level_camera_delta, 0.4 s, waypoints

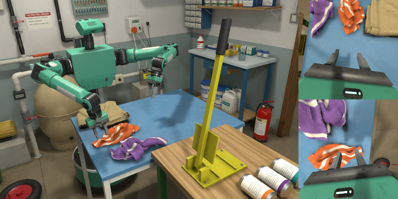R -289 685 1095, 12 99 8, -83 14 -54, 43. L -21 587 1374, -28 90 -34, -47 18 86, 60. Base. Camera 1586, -2 41 91, 100 5 0

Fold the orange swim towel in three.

R501499505491500513500 L500500500 B500500500
